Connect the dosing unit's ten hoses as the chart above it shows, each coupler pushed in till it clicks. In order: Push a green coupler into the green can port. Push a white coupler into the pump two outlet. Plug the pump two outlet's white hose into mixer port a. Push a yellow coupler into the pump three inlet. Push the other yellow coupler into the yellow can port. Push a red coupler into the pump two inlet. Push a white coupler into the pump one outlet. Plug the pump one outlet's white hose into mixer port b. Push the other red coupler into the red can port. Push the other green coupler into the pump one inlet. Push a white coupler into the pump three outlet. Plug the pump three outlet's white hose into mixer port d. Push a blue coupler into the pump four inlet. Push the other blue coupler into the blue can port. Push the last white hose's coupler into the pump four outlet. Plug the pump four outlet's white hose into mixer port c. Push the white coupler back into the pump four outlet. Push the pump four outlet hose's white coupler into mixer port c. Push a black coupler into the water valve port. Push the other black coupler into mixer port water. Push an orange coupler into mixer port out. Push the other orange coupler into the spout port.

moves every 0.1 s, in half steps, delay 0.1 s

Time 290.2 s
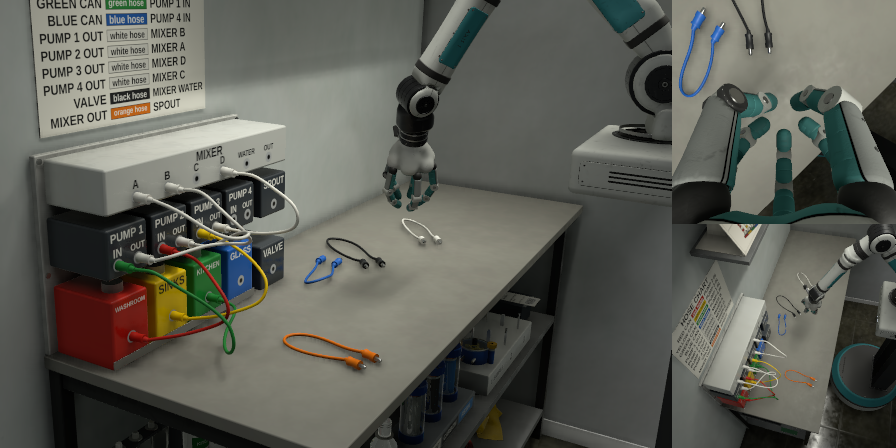C517 R545614666500594534576522439033t500475646i523492646m514520646r486520647l477493646e600471629

R455534530499502496500
R442542536
R434550542499500497500
R428554546501500498500
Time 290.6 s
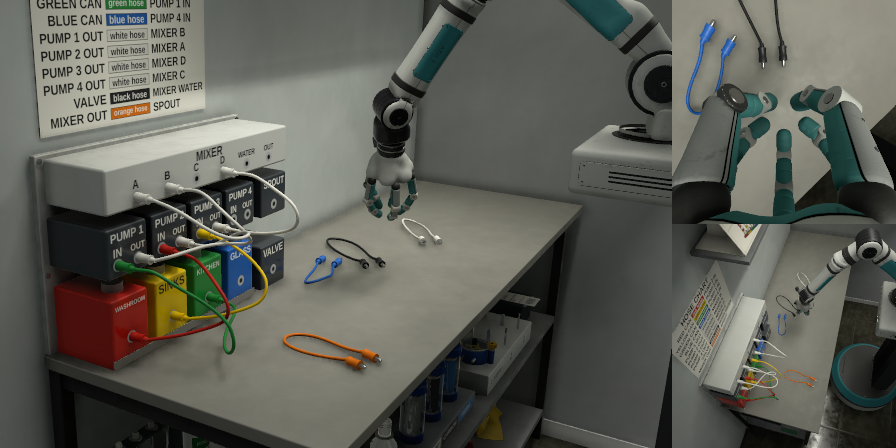C517 R533623673504594534576519438033t500475646i523492646m514520646r486520647l477493646e591480633

R425556547
R423556547
R423556547501500504500
R425556547
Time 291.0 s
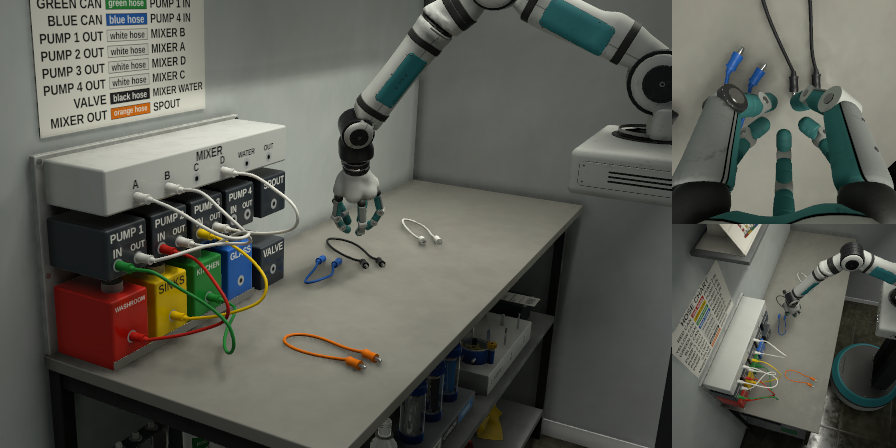C517 R516636683505594534576518438033t500475646i523492646m514520646r486520647l477493647e580499639

R433550544500500506500
R444542537500500506500
R458530527
R472520518502500505500
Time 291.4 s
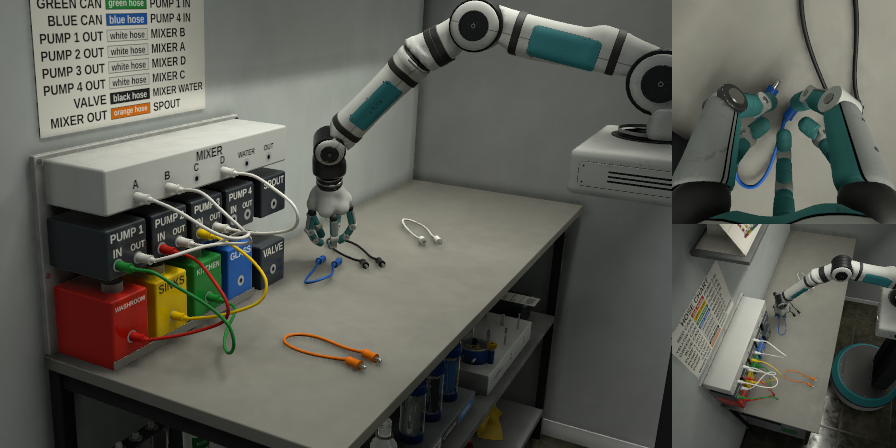C517 R502647692503594533575520437033t500475646i523492646m514520646r486520647l477493647e573519644

R486508510
hold
R502498501499498502500
hold
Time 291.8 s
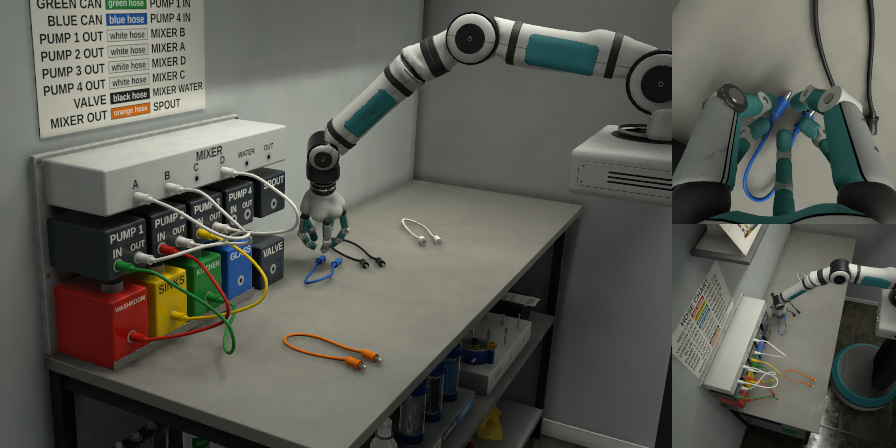C517 R499649694501594534575522438033t500475646i523492646m514520646r486520647l477493647e572525645

hold
R501516503500502500500
R499534502
R499540502
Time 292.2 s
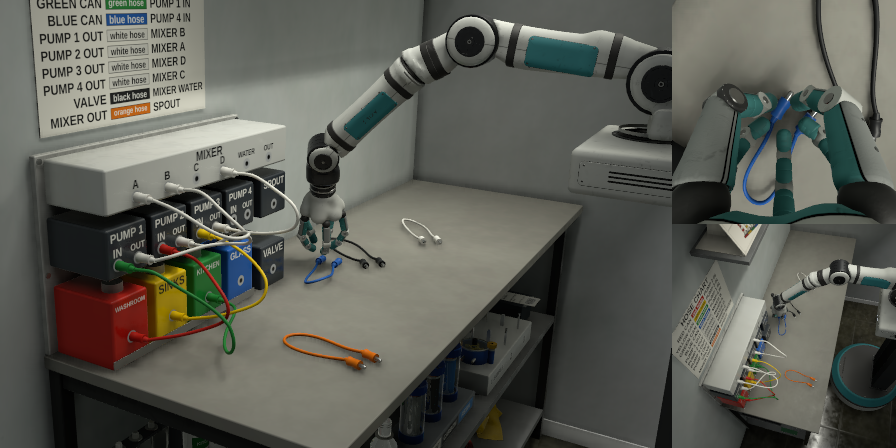C517 R498651694501594534575522437033t500475646i523492646m514520646r486520647l477493647e572526645

R500536500
R502532501
R502528501
R502516501
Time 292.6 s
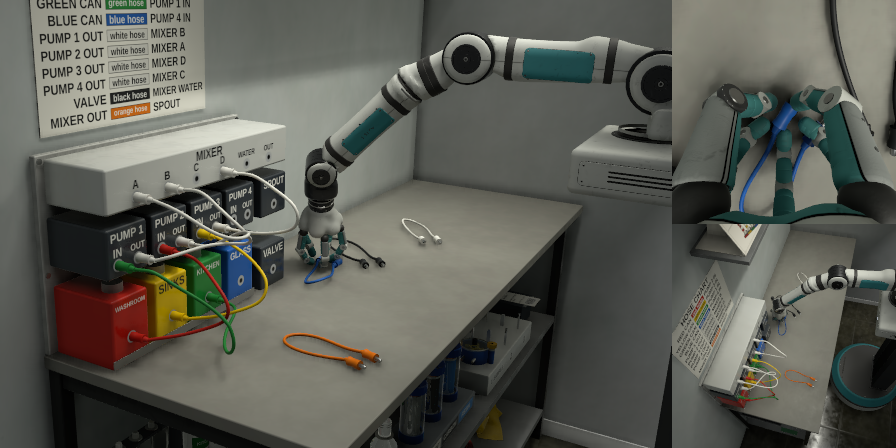C517 R498659694501594534575522437031t500475646i523492646m515519646r488518645l477493646e571534645

R506514500t500501500m499500500r498501502l500500501
Rt500504500m497498500r499499502l503501501
Ri499500500r499499502
Rt500501500m500501500r497502502l498500501
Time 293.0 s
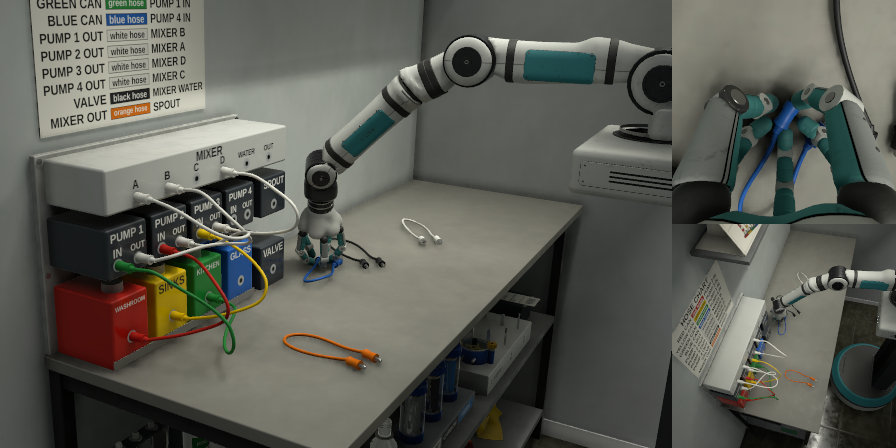C517 R497659694500594534575522437026t500478646i525492647m514518646r490516644l481493646e571536645

Rt500503498i491503496m496495497r501497499l504502497
Rt500510494i481506490m490487491r506489493l513506491
Rt500517490i472509483m485480485r512482486l522508485
Rt500513492m489485488r512483487
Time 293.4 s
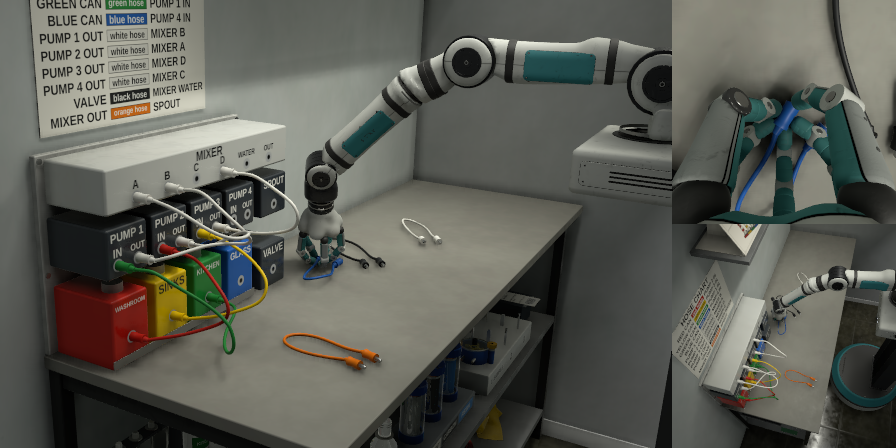C517 R498660694501594534575522437015t500484643i525492646m508511642r490513643l484494643e571536645

R504508499502500501500t500510494i472510484l520508487
R503508499510502495500t500510494i471510483m490486488r512483487l521508486
R503506497521504490500
R502502494527504491500
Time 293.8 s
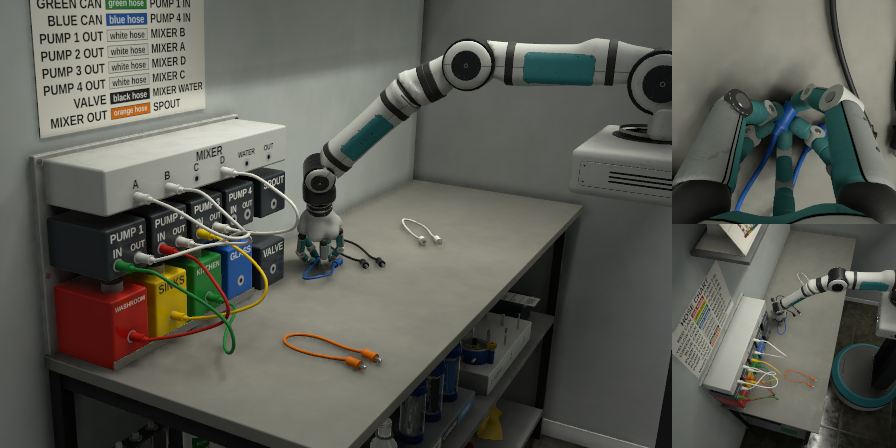C517 R498660694504592540575524438013t500485642i524492646m508511642r491513642l485494643e570537644

R502500494527504491500t500511493m489486488r511484488l520509486
R502500494517502494500i477510486
R504496499r509484489
R504478499i477511485
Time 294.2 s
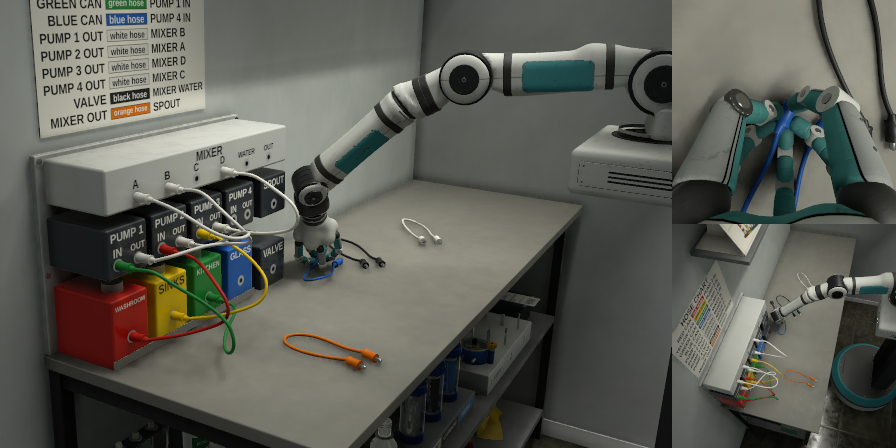C517 R497660693510584553575529440012t500485642i520491645m508510642r493512642l486494643e569543639

R504458499
R503450499t500508495i480510488m491488490r508485491l516508489
R504458499t500505497i485509491m493492493r505489494l512507492
R504476501l512507493
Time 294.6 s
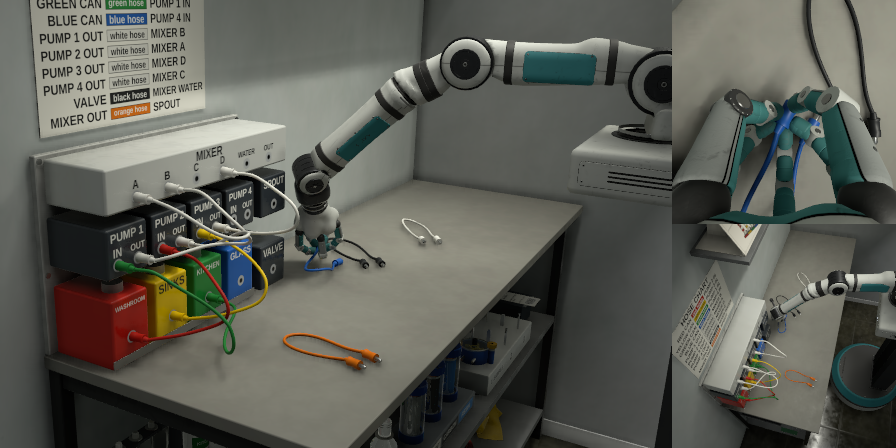C517 R497652693509584553575529441013t500486642i520492645m508511642r492513643l486494643e569536638

hold
R504498501m494491493r506488493
Ri485507491l512508492
hold
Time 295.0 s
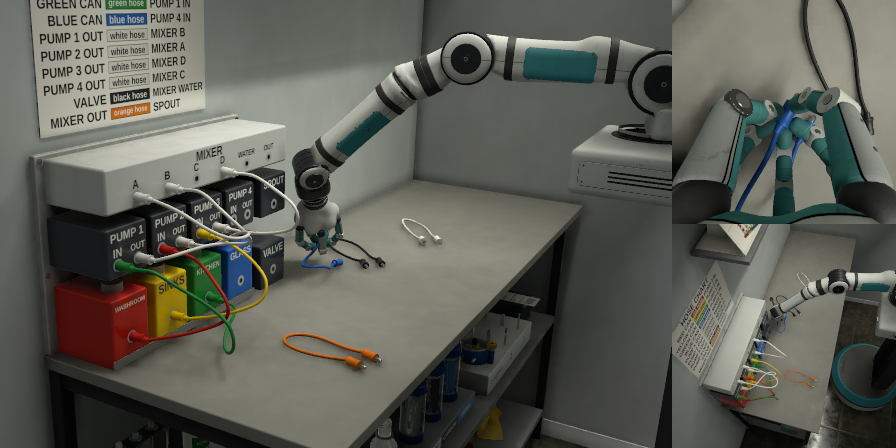C517 R498650693510584553575529441013t500486642i521493645m507511642r491513643l485494643e569534638

R502494501502500501500t500504498
R503474499510494502500
R505452498518486502500r506488492
R505426493528476506500l512509492
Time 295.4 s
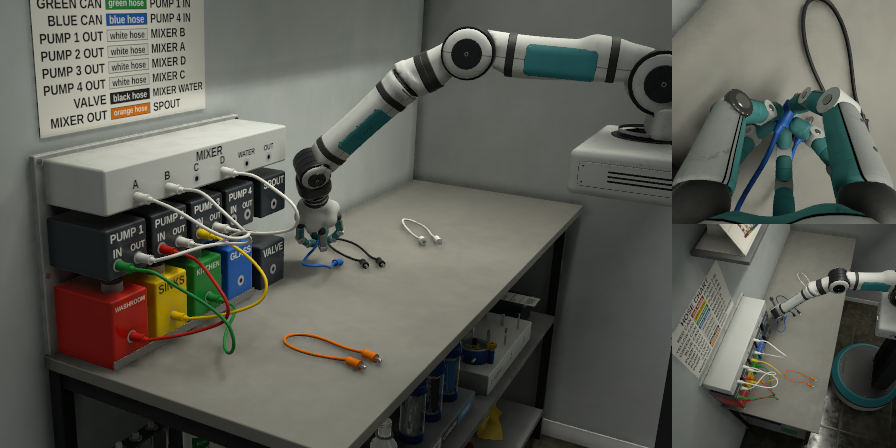C517 R497646693507581558577532445013t500485642i521493645m507511642r491513643l485494643e569531637

R504410482531468509500
R501408458527458512500t500506497i484508490m494490493r507487491l513510491
R499416434523450513500
R499424416516446514500t500509495i479507488m492488492r510486490l517506490
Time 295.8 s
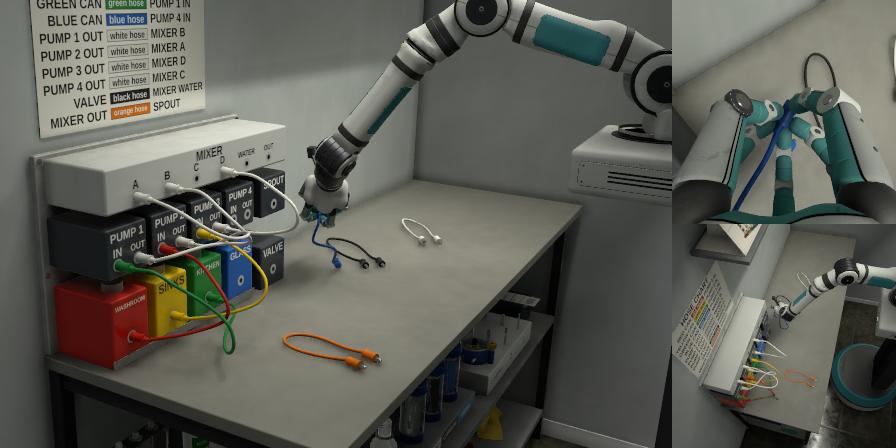C517 R497628687483567572585547476013t500486643i521493645m507511642r491513643l485495643e572510631

R498430408507446515500
R494434406498446516500t500510494i476508485m490486489r512484488l519507487
R491438407494446517500t500512493i473509483m489484487r513481486l522508486
R484450409488450515500l522508485
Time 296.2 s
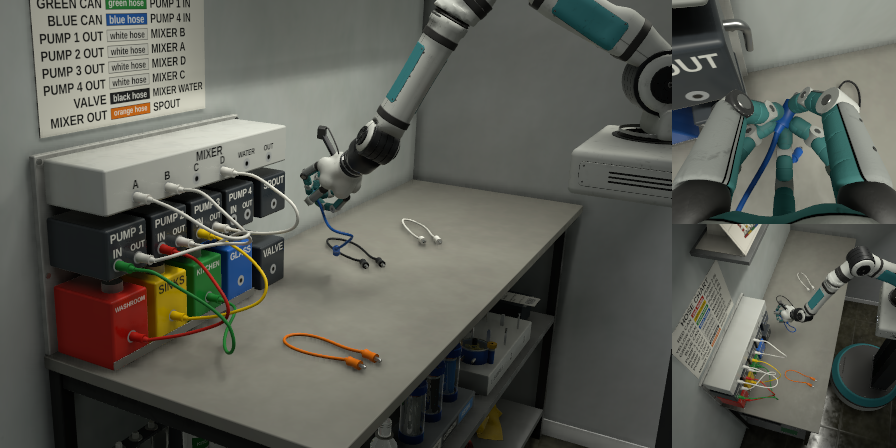C517 R494612666447560560580558513012t500486643i520493646m507511642r492513643l486495643e581491623

R473464411485452512500i473510482m488484487
R463482416484452509500t500513492m488484487r513481485
R455498420483454505500
R445514423487456502500
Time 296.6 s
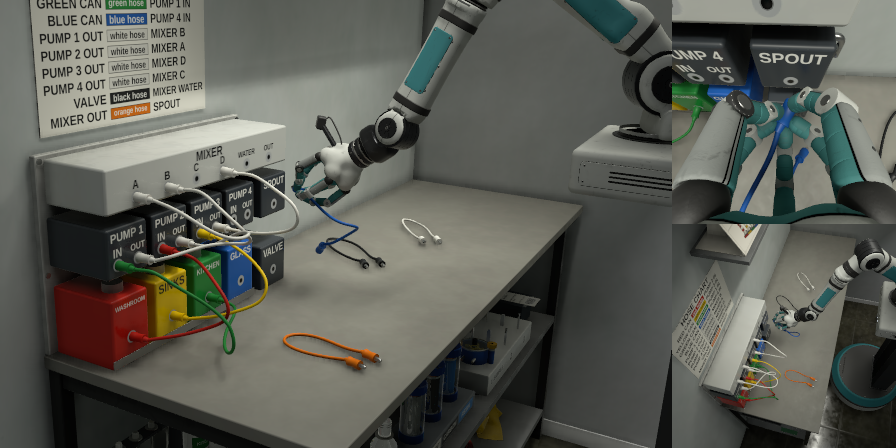C517 R487606645426560531567566533012t500486643i520492646m508510642r492512643l486495643e587482621

R436526424487458500500
R435532427491462497500
R439530433495464496500
R451524448499470497500
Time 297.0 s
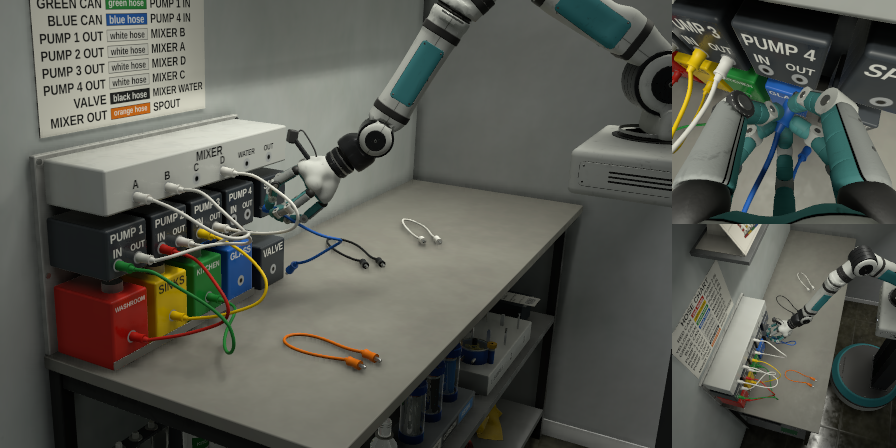C517 R473613627422563503557568546012t500486643i520492646m508510642r492512643l486495643e582489621

R466516464501480498500
R481508482500490500500
hold
hold
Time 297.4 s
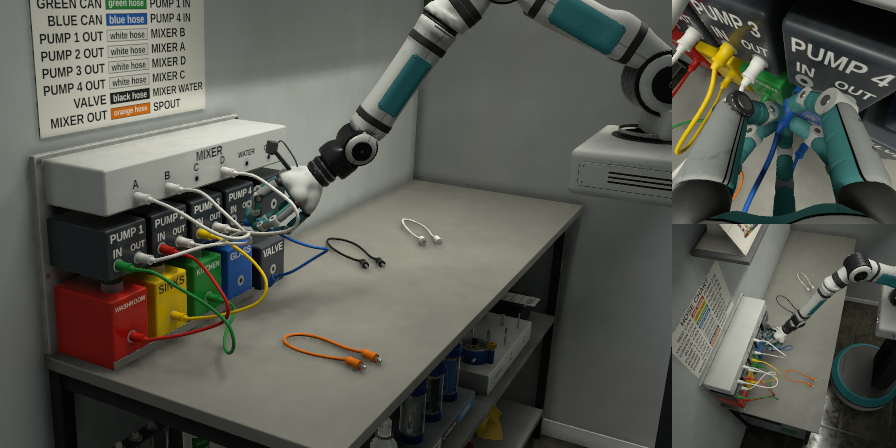C517 R466616620423564494551567553012t500486643i520492646m508510642r492512643l486495643e577495620

hold
hold
hold
hold
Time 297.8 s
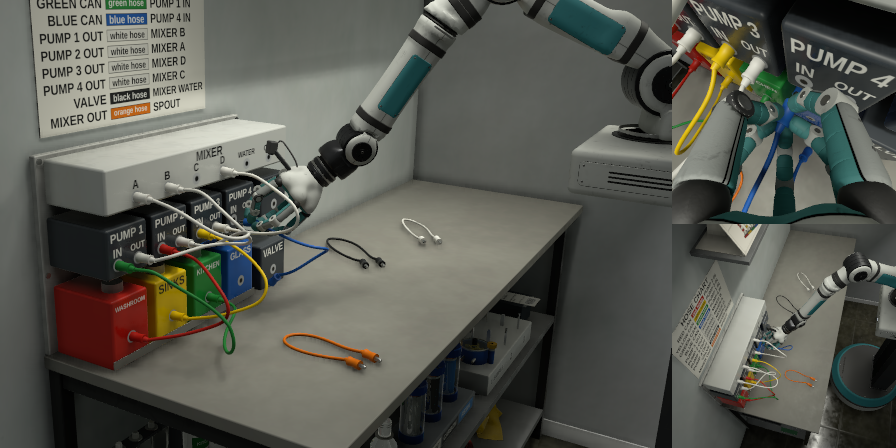C517 R466616620423564493551567553012t500486643i520492646m508510642r492512643l486495643e577496620

R500496500
hold
hold
hold
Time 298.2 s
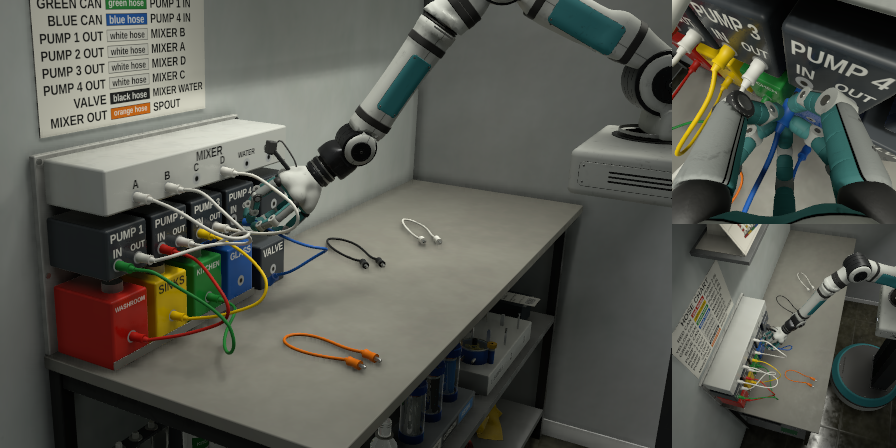C517 R466616620423564493551567553012t500486643i520492646m508510642r492512643l486495643e577496620

hold
hold
hold
Rt500512493i474510483m489485488r512482486l520507486
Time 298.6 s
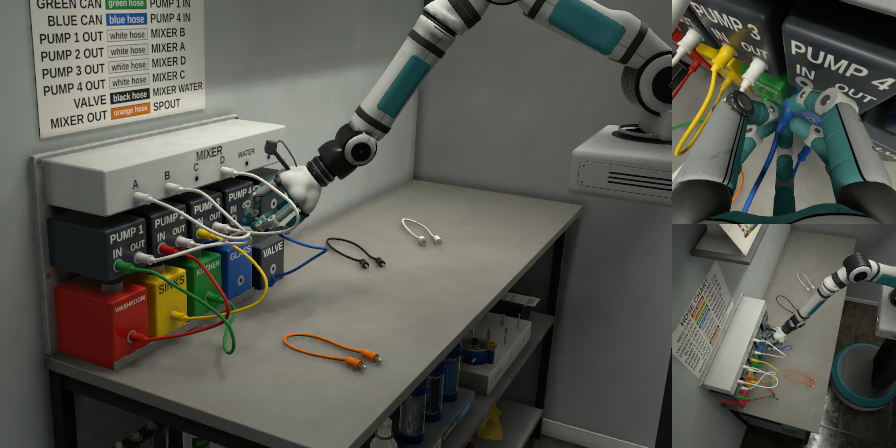C517 R466616620423564493551567553012t500486643i520492646m508510642r492512643l486495643e577496620

Rt500507496i480508488m492489492r508487491l515505491
Rt500504498i484506491m495493495r506490494l511504494
R502496501t500503499i487506493m496495497r504493496l508503496
Rt500502499i489505494m497497498r503494497l507503497
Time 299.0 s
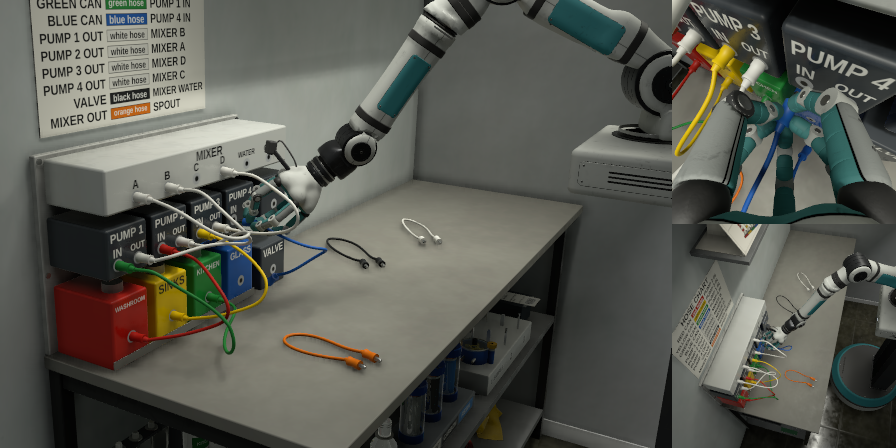C517 R466616620423564493551567553013t500486643i520492646m508511643r492513644l486495644e577496620

R501498503500502500500t500501500i490505495m498497499r503495498l506502498
R501498503i491504496m499498499r502495498l505502498
Rt500500501i492503496m499498499r502496498l504502498
R502496501503502499500
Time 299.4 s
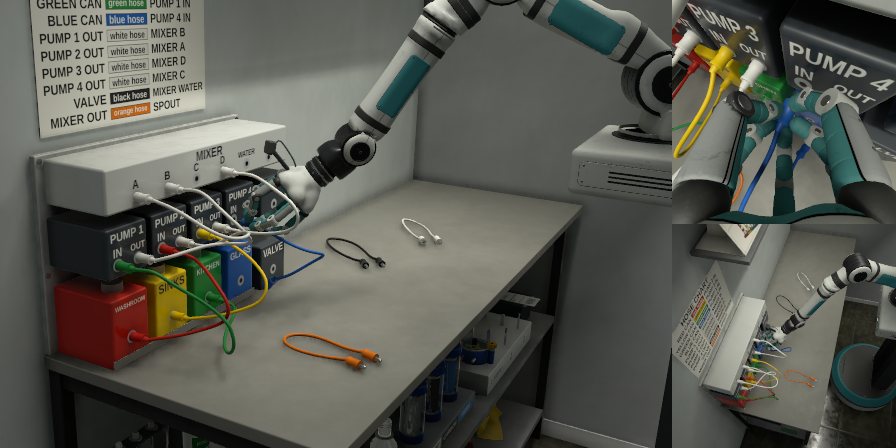C517 R465616621423564494552567553014t500485644i521493647m508512644r491513645l485495645e577496620

hold
R500496500m499498499
Ri492503496
R501498503500502500500i492503497m499498500
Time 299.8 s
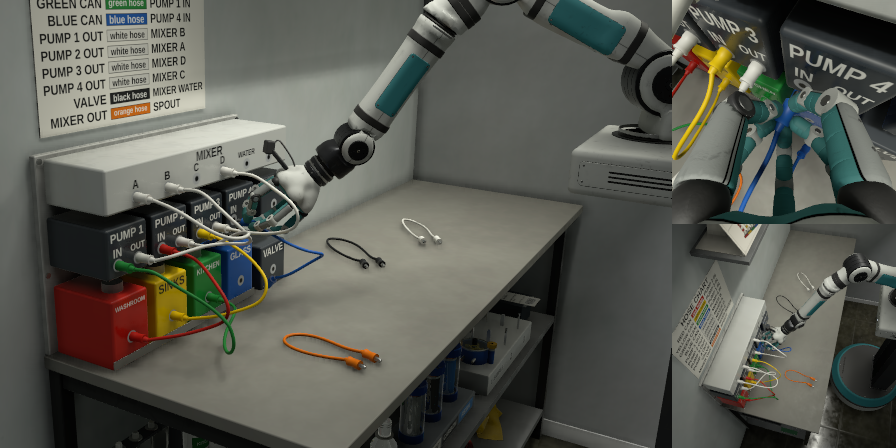C517 R465616621423564495553566553015t500485645i521492647m508512644r491513645l485495645e577496619

hold
hold
R502496501r502496498l504502498
R500496500502502501500
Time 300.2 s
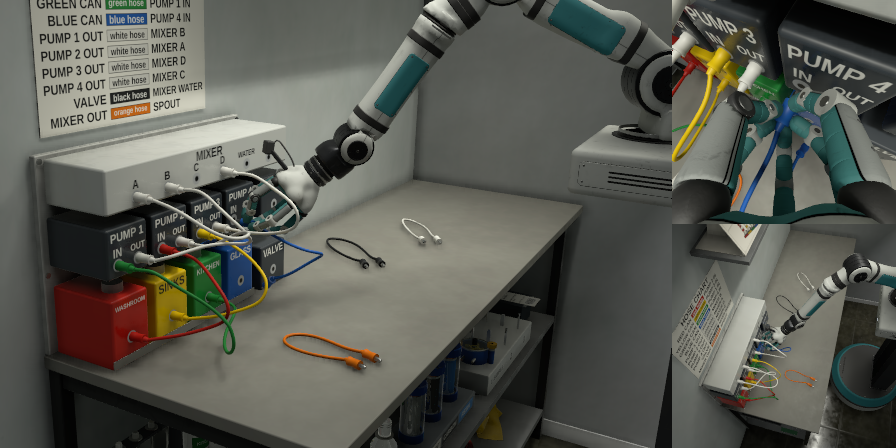C517 R465616621424564496553566553015t500485645i520493647m508512645r491513645l485495645e577496619

hold
R502498501
hold
R501498503500502500500
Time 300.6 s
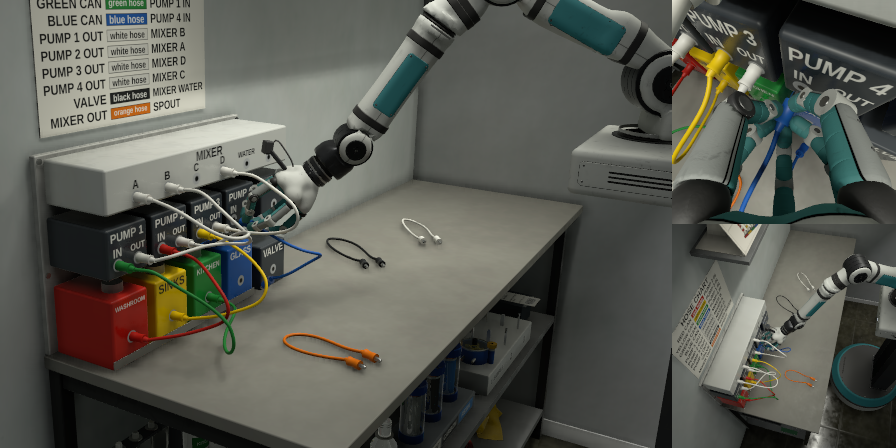C517 R464616621423564497553566553015t500485645i520493647m508512645r491513645l485495645e577496619

hold
hold
R501496503500502500500
hold
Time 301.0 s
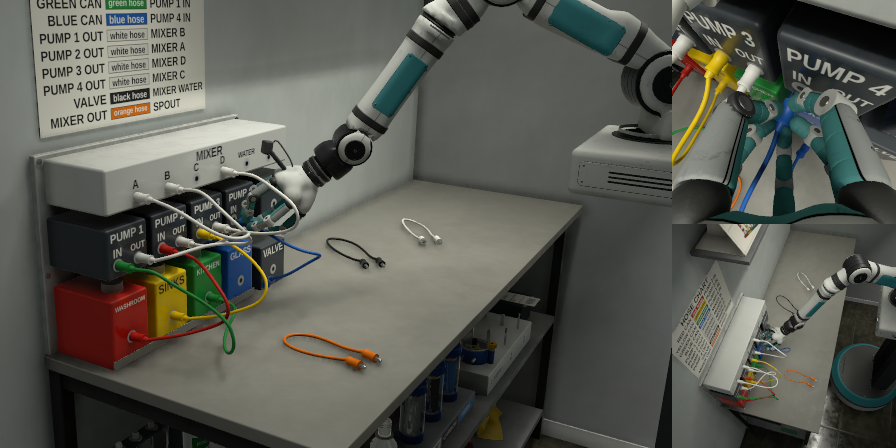C517 R464616621423564498554566552015t500485645i520493647m508512645r491513645l485495645e577496619

R499498504
R496498505
R493498506
R494496504
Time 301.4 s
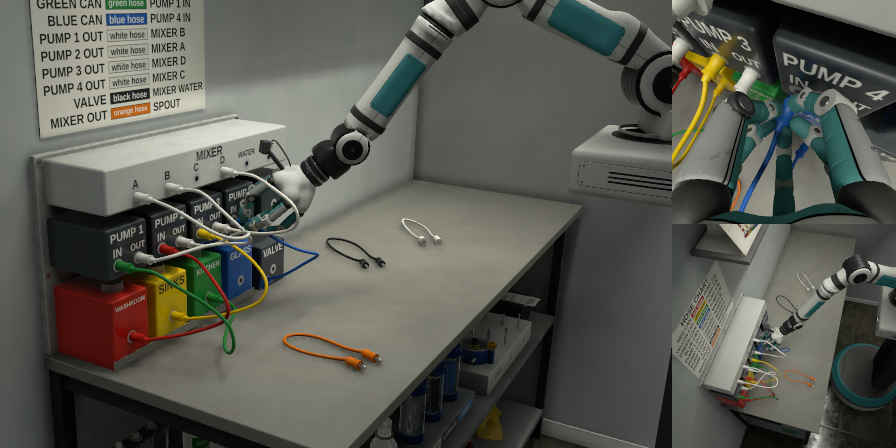C517 R463616622423564499554566552015t500485645i520493647m508512645r491513645l485495645e576497619

R497496503504504508500
R499496502509510516500r503496498
R501494503513514522500
R501492504514516524500
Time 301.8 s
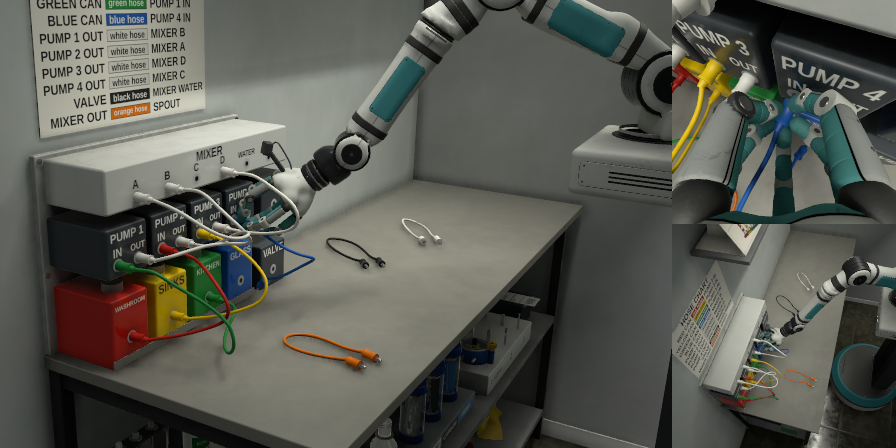C517 R462616622419559505552567552015t500485645i519493647m508512645r489513646l484495645e576498617

R501494504514516526500
R499498504512516526500
R497498503512518526500
R497498503514518526500
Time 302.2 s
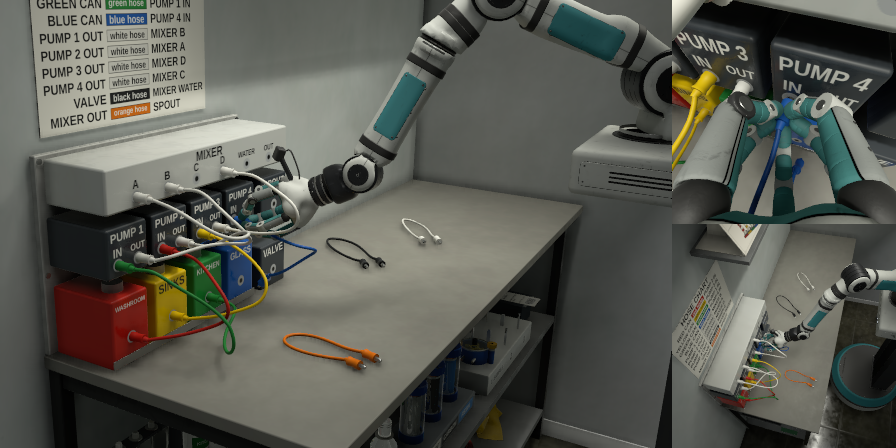C517 R462616622412542520546571553014t500485645i513495644m508511645r490513645l485495645e574502613

R497496503512512519500
R496496505505506510500l504502499
R495494507
hold
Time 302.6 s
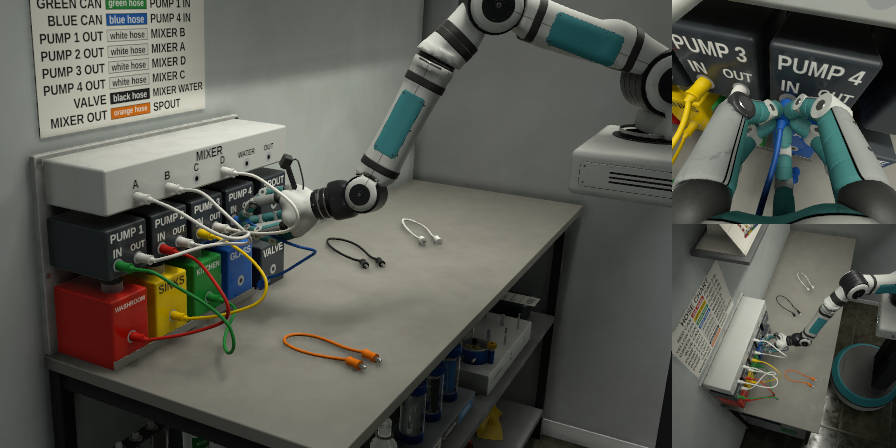C517 R462616622409532528542572555014t500485645i513495644m509511645r490513645l485495645e571508609

hold
Rl505502498
hold
hold
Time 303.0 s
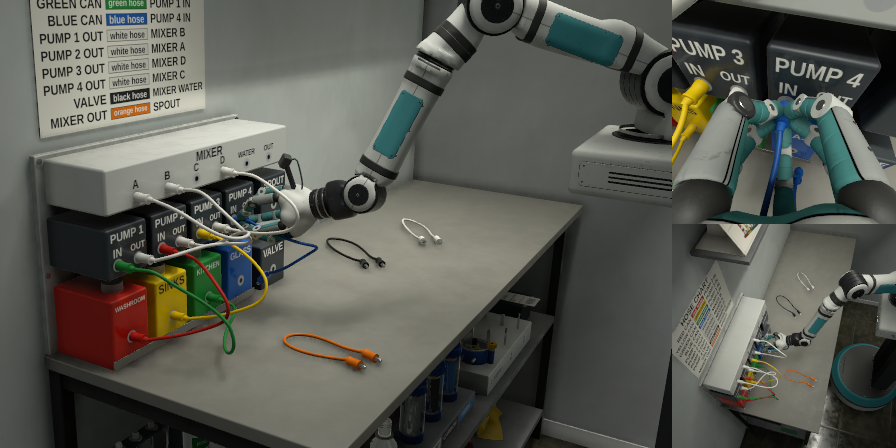C517 R461616623409531528542572555014t500485645i513495644m508511644r490513645l484494646e571509609

hold
hold
hold
hold
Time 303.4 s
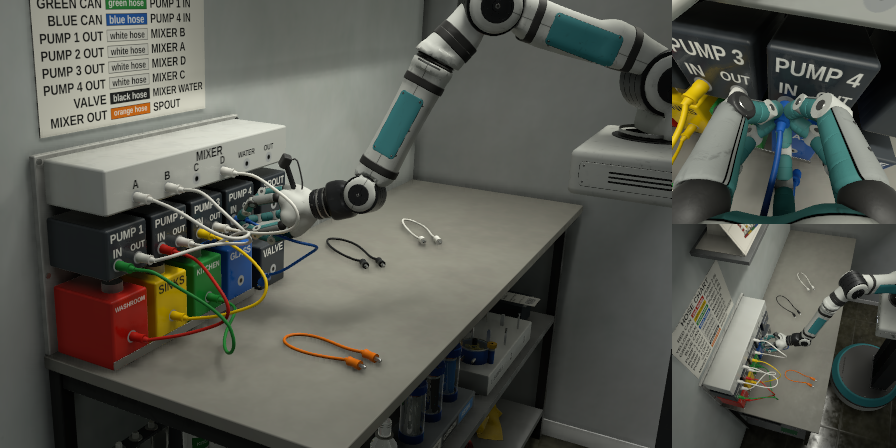C517 R461616623409531529542572555014t500485645i513495644m508511644r490513645l484494646e571509609

hold
Rl506503497
hold
hold
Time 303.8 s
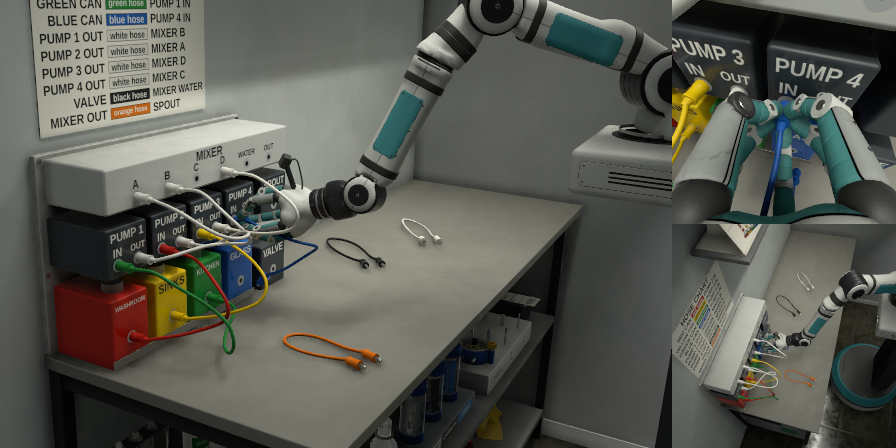C517 R461616623409531529542572555014t500485645i513495644m508511644r490513645l484494646e571509609

Rm500499499
hold
hold
Rm499499500
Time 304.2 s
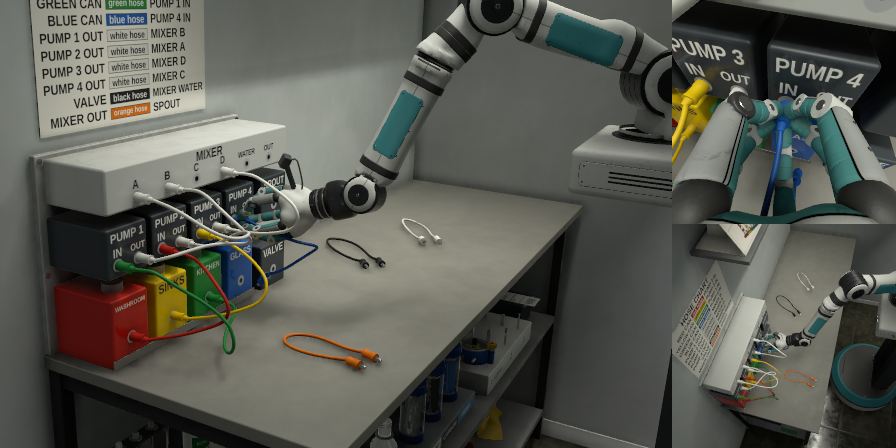C517 R461616623409531529542572555015t500485645i513495644m509511644r491513645l484495646e571509609

Rr502495498
hold
Rt500503498i497501498m497496497r504493496l509504495
R500496500502506505500t500511493i487505491m491487490r511484488l520507487
R501500498504510508500t500519487i476508482m484478480r517475478l530511476
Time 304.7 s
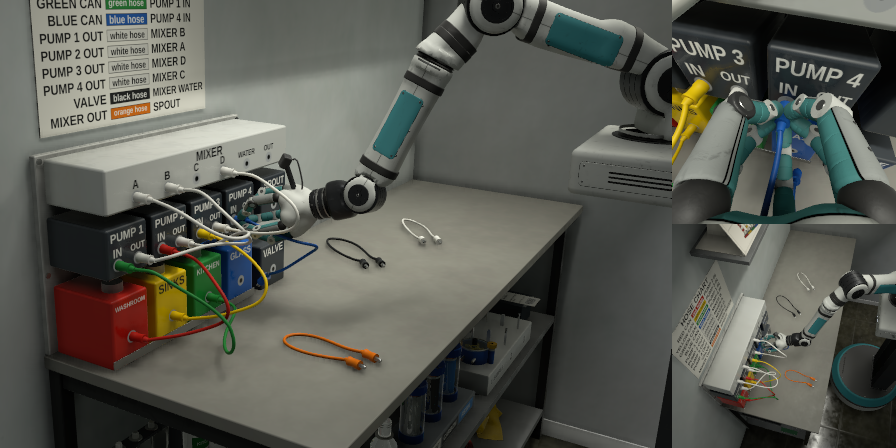C517 R461616623409531529542572554013t500486644i512496643m508511644r491513645l485495646e571509609

R498498499t500520487i475508481m483477479r518474476l531511474
R497498503t500518489i477507483m484479481r516475479l529511477
R493496506t500519487i476508481m483478479r517474476l530511474
R491496507i475508480m483477478r518473475l532512473
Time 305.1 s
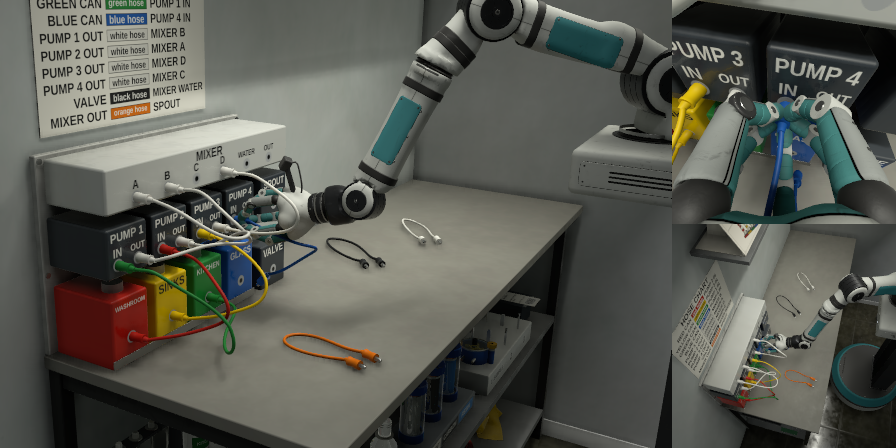C517 R461616623410528533542573554010t500487644i511496642m508510643r492512644l486495645e570511607

R488496509
R486496510
R483496511
R483496513t500519486i474508479m482477477l531511475
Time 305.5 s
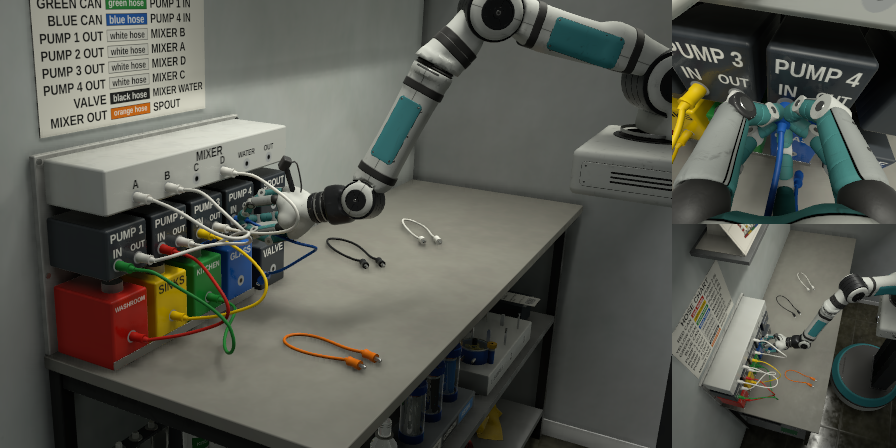C517 R461616623410528533542573554010t500488643i511497642m508510643r492512644l486495644e570511607

hold
hold
R488494509
hold
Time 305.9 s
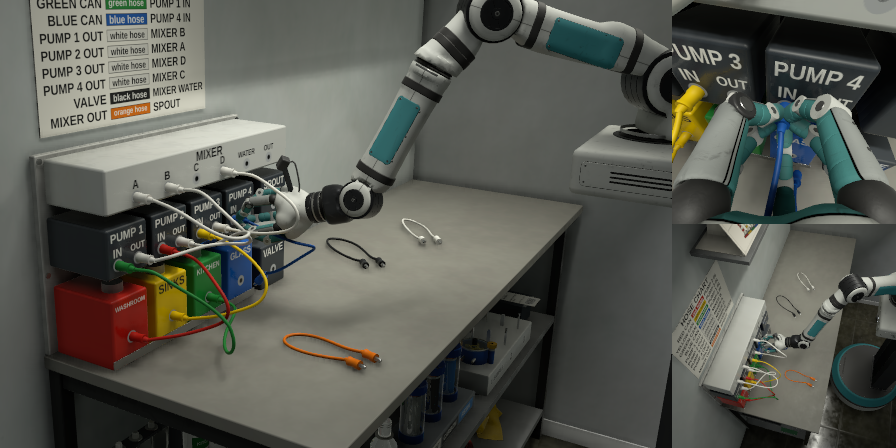C517 R460616623410528533542573554010t500488643i511497642m507510643r492512644l486495645e570512607

hold
R499496504t500510494i486504491m490487490r510485489l517506489
R509496499500500500500t500499500i499500500m500499500r500499500l501500500
R509496499i501500500m500501500r500501500l499500500
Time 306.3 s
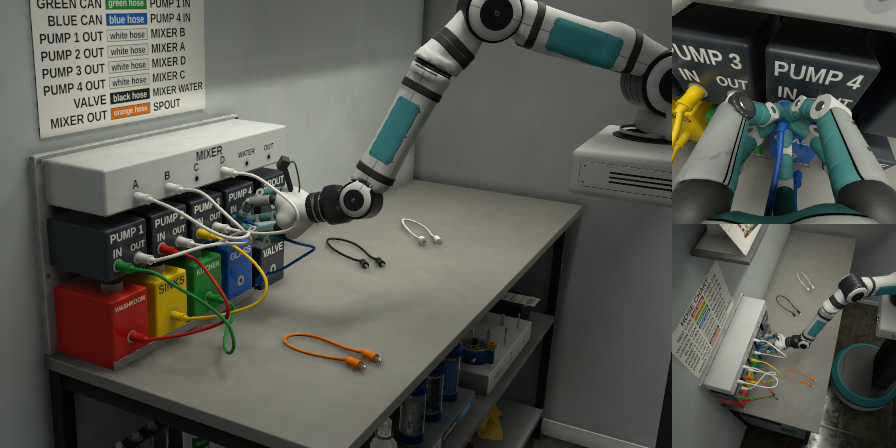C517 R460616623410528533542573554011t500487643i511496642m508510643r492512645l486495645e570512607

R509496499
Rt500500499i501500499m500500499r500500499
Rm500500499r500500499l500500499
Rt500495500i505499500m503504500r497503499l496499499
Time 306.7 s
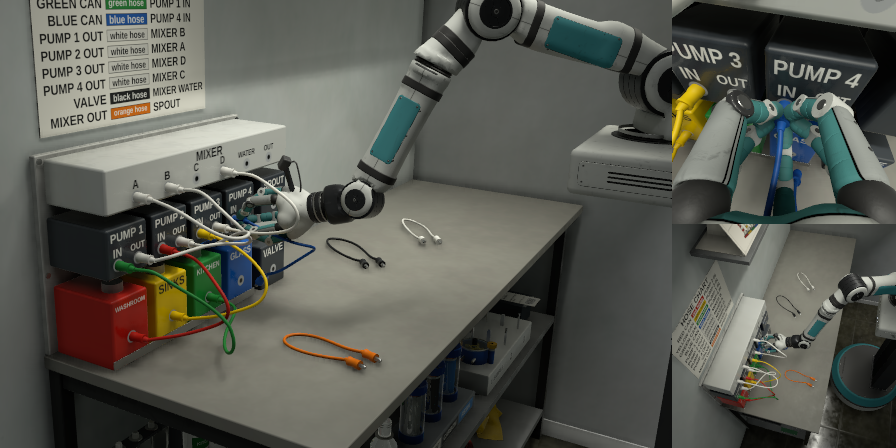C517 R461616623410528533543573554015t500485643i513496642m508511644r490515645l483494646e570511607

Rt500488502i510497503m507510502r494508501l491498500
Ri511496504l490497501
Rt500493502i509497503m505507502l494498501
Ri505498502r498502501
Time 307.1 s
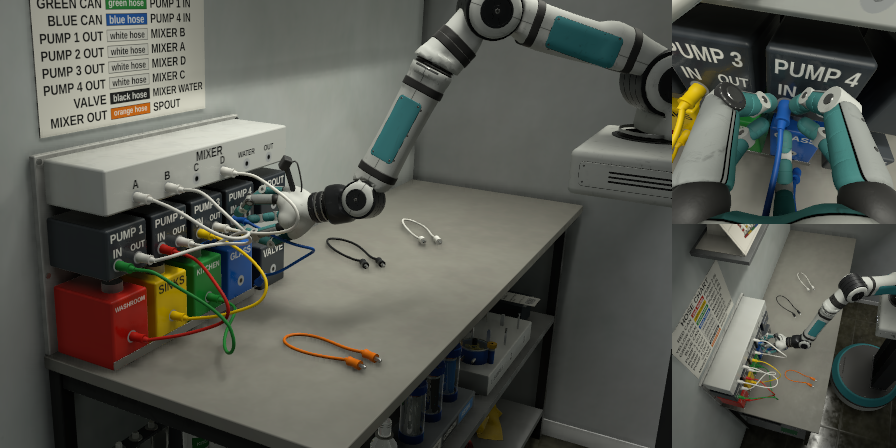C517 R461616623410528533542573554035t500474645i522493645m514520645r485521646l475492646e570511607

Rt500499501i503499501m501502501
Rt500499501m501501501
hold
R504496501t500498500i502499500m501502500r499501500l498499500
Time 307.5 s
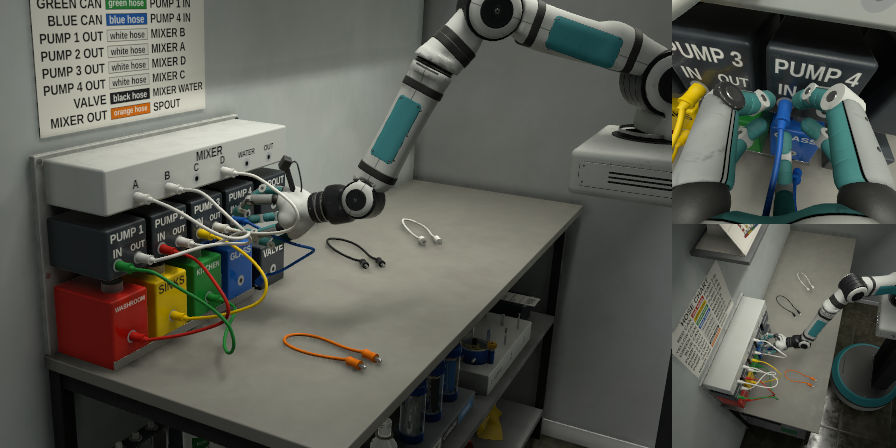C517 R461616623410528533543573554039t500472647i526492646m516522646r484523647l474491646e570511607

R519484501t500495500i506498501m503504500r497504500l495498501
R538468501t500492500i508497500m505506500r495506500l492498500
R559446500501500498500m504505500l494498500
R570430502500504494500l496499500
